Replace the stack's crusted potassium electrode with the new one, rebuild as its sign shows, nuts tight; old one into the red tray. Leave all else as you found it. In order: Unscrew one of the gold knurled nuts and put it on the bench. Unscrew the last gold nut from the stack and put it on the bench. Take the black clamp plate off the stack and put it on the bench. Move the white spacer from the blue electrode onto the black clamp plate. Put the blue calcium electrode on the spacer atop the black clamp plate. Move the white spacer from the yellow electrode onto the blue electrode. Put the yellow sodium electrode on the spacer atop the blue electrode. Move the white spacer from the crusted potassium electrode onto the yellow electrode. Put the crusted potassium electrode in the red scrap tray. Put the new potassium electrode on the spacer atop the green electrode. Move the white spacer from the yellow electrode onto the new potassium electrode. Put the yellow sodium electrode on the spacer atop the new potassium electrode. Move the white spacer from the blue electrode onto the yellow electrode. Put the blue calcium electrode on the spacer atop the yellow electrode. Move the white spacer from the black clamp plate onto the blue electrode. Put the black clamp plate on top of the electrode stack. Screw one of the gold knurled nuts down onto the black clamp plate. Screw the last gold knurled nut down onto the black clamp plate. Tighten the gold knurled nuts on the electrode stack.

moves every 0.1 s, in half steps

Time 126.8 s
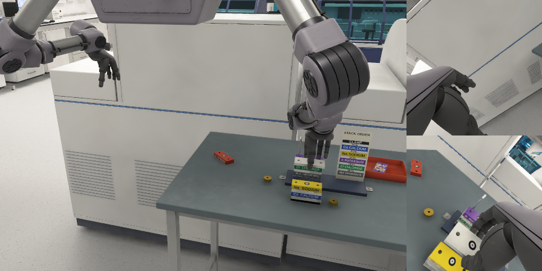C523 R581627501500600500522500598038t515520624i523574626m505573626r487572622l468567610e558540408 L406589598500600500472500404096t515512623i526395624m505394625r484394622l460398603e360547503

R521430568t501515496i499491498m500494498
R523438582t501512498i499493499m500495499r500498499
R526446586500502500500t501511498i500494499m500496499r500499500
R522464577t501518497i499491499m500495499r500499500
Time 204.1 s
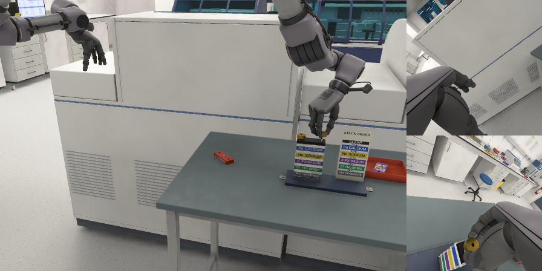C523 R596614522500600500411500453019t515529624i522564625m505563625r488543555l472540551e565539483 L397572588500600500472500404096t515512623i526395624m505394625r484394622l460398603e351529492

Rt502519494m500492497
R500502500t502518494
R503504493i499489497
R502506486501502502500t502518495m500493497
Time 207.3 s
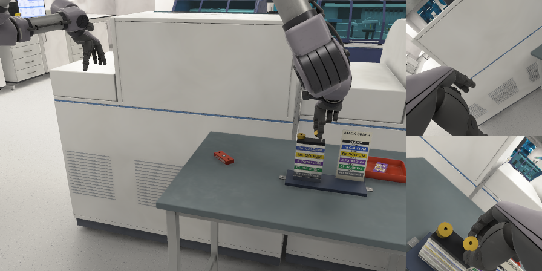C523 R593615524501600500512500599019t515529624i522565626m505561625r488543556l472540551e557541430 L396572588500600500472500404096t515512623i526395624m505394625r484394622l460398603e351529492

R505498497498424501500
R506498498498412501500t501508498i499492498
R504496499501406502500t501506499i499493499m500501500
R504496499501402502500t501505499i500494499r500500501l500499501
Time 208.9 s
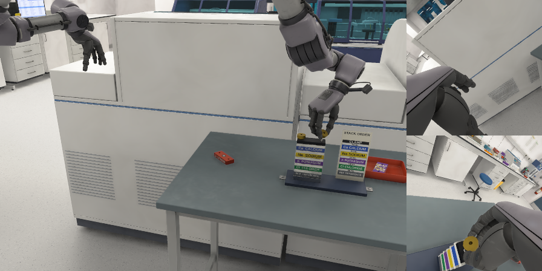C523 R596615522500600500411500454019t515529624i522565626m505561625r488543556l472540552e565539483 L397572588500600500472500404096t515512623i526395624m505394625r484394622l460398603e351529492

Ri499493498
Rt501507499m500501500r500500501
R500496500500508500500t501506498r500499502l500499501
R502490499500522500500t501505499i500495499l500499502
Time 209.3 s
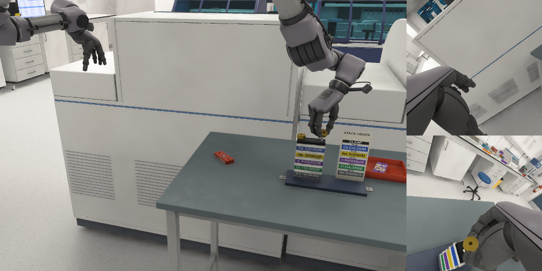C523 R596614522500600500410500457020t515528624i522564626m505562625r488542558l472540552e565539483 L396572588500600500472500404096t515512623i526395624m505394625r484394622l460398603e351529492

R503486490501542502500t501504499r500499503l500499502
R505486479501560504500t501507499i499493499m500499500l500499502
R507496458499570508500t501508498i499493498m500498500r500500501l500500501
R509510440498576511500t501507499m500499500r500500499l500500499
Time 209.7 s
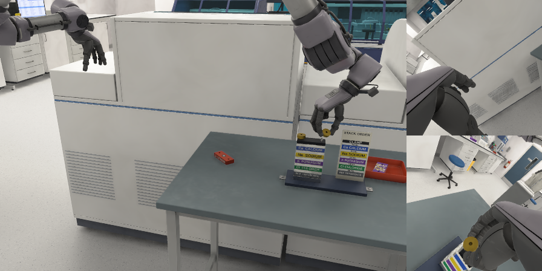C523 R597613517497600500400497499019t515528625i522564626m505562626r488542560l473539554e571538468 L397572588500600500472500404096t515512623i526395624m505394625r484394622l460398603e351529492

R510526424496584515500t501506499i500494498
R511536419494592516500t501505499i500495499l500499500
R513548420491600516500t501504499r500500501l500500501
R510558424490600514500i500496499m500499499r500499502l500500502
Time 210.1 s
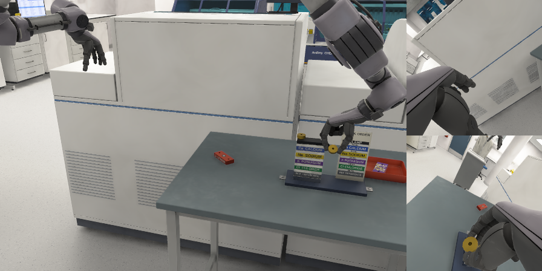C523 R598621501486599500421489561020t515528625i522564626m505561626r488542559l473539554e578532445 L397572587500600500472500404096t515512623i526395624m505394625r484394622l460398603e351529492

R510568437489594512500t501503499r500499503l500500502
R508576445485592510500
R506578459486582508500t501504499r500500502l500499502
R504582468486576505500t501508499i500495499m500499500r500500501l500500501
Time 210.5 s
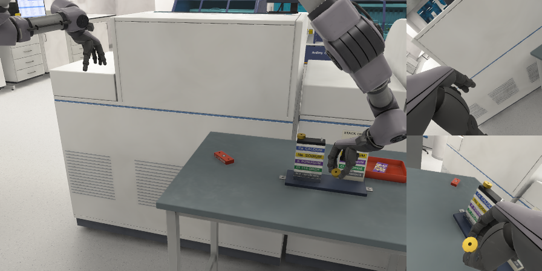C523 R599636491479598501473493596020t515527625i522564626m505561625r489541562l473538556e574532436 L397572588500600500472500404096t515512623i526395624m505394625r484394622l460398603e351529492

R504582478487566502500t502512497i500494498m500498499r500501498l500501498
R502580486487558502500l500500498
R501574492488548501500t501508498m500499500r500500497l500500498
R499564496492538499500r500501497l500501498
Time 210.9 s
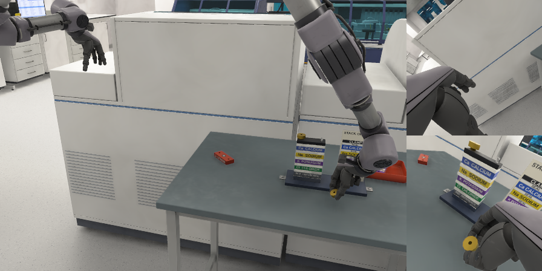C523 R600652488477597501513501599018t515529624i522565626m505560625r488541560l473538554e568539442 L396572588500600500472500404096t515512623i526395624m505394625r484394622l460398603e351529492

R500546497494526499500t501508498i499491498m500499500l500501498
R502528499i499492498r500501498l500501498
R501514502t502507498
R500504503499500498500t502506499i499493498m500500499
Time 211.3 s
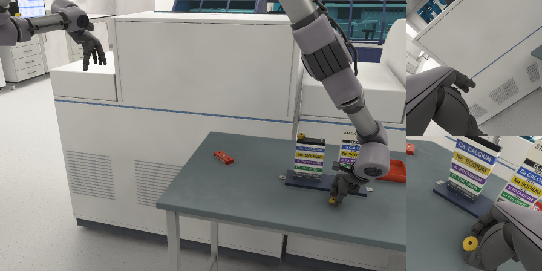C523 R600657488477597502521503598018t515529624i522565626m505560625r488542557l472540552e567541454 L397572588500600500472500404096t515512623i526395624m505394625r484394622l460398603e351529492

Rt502505499m500501500r500499501l500500501
Rt501506499r500499502
hold
hold
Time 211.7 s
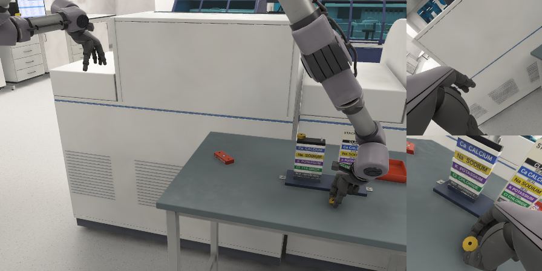C523 R599657488478598501521503598019t515528624i522564626m505561625r488541559l472540553e567541453 L397572588500600500472500404096t515512623i526395624m505394625r484394622l460398603e351529492

Rt501505499i500496499
Rt500501500i500499500
Rt500499500i500501500r500500499
Rm500501500
